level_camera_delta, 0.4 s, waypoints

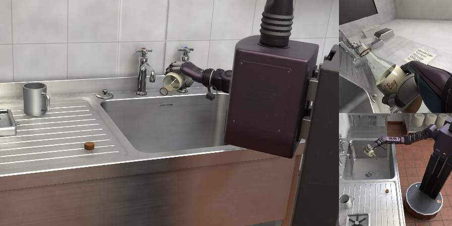R 52 537 1738, -69 58 43, -63 -78 4, 50, tips 16 7 104, 17 69 105, 4 69 105, -10 70 102, -23 72 92. Camera 1584, 3 35 93, 100 -8 0

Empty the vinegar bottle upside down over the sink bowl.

R464503480444498519485t502550482i500471493m501482496r501494500l500498500
